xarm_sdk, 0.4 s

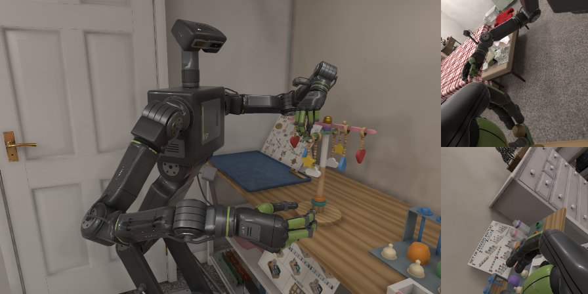R 461 -373 1100, 57 82 0, 82 -57 -8, 30, tips 15 24 125, 24 69 126, 6 69 125, -10 40 66, -22 39 59. L 416 74 1170, 7 -7 -99, 37 93 -3, 17, tips 15 -31 123, 24 -63 125, 6 -64 124, -10 -43 56, -22 -42 51. Base. Camera 510 -932 1383, -36 89 -27, 93 37 0
right.set_servo_cartesian([461.2, -372.9, 1099.8, -88.3, -85.5, -36.6])
right.set_gripper_position(265)
right.move_thumb(15.1, 24.5, 124.5)
right.move_index(23.7, 69.4, 125.6)
right.move_middle(6.3, 69.4, 125.3)
right.move_ring(-9.8, 40.1, 66.0)
right.move_little(-21.7, 38.9, 59.5)
left.set_servo_cartesian([416.2, 74.3, 1169.8, -178.0, 5.4, 158.2])
left.set_gripper_position(151)
left.move_thumb(14.8, -31.4, 123.2)
left.move_index(24.0, -63.1, 124.6)
left.move_middle(5.9, -63.7, 124.3)
left.move_ring(-9.9, -42.8, 55.5)
left.move_little(-22.0, -42.1, 50.9)
base.move(0.0, 0.0, 0.0)

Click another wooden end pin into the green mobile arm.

right.set_servo_cartesian([461.3, -372.8, 1099.8, -87.7, -85.5, -37.2])
right.set_gripper_position(270)
right.move_thumb(15.3, 24.6, 124.5)
right.move_index(23.6, 70.2, 125.5)
right.move_middle(6.3, 68.9, 125.2)
right.move_ring(-9.8, 40.3, 65.3)
right.move_little(-21.5, 38.9, 59.6)
left.set_servo_cartesian([414.8, 72.1, 1170.9, -178.0, 5.4, 158.2])
left.set_gripper_position(175)
left.move_thumb(14.8, -29.5, 123.8)
left.move_index(24.0, -64.1, 124.6)
left.move_middle(5.9, -64.7, 124.3)
left.move_ring(-9.9, -41.1, 58.2)
left.move_little(-22.0, -41.1, 52.4)
